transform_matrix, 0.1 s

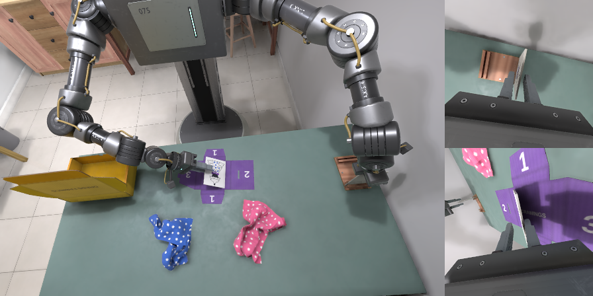R 508 63 60, 1 77 -64, -4 -64 -77, 24. L 591 613 114, -2 37 -93, 100 3 -1, 20. Camera 819 200 813, -47 -9 -88, 3 99 -11
right matrix: 0.999 -0.043 0.015 0.508 -0.039 -0.641 0.767 0.063 -0.023 -0.766 -0.642 0.060; gripper: 0.024
left matrix: -0.027 0.999 -0.022 0.591 0.927 0.033 0.374 0.613 0.374 -0.010 -0.927 0.114; gripper: 0.020

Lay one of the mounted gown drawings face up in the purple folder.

right matrix: 0.999 -0.041 0.017 0.508 -0.040 -0.640 0.767 0.063 -0.021 -0.767 -0.641 0.061; gripper: 0.036
left matrix: -0.027 0.999 -0.022 0.591 0.927 0.033 0.373 0.614 0.373 -0.011 -0.928 0.114; gripper: 0.019
